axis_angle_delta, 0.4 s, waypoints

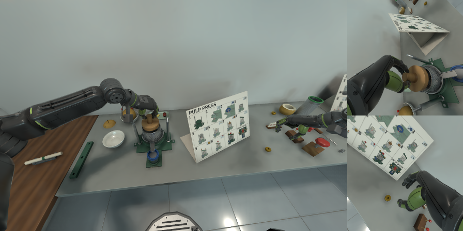R 422 -597 162, 0 0 -100, 90 43 0, 42, tips 15 18 124, 24 75 125, 6 75 126, -10 40 66, -21 39 60. L 527 76 236, 27 10 -96, -36 93 0, 20, tips 15 -29 124, 24 -64 125, 6 -65 125, -10 -43 56, -22 -42 51. Base. Camera 106 -9 625, 73 -6 -68, -8 -100 0

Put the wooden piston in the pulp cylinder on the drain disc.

right position: 0.1 0.2 -9.6; rotation: -0.58 -0.73 -0.36 0.2; gripper: 4.2; thumb: 0.0 0.0 0.0; index: 0.0 0.0 0.0; middle: 0.0 0.0 0.0; little: 0.0 0.0 0.0
left position: -0.1 0.1 -0.6; rotation: 0.11 0.16 0.98 0.5; gripper: 0.6; thumb: 0.1 -1.7 -0.5; index: -0.2 1.0 -0.3; middle: 0.1 0.8 -0.3; ring: 0.0 0.1 0.0; little: 0.1 0.0 0.0
base: 0.0 0.0 0.0
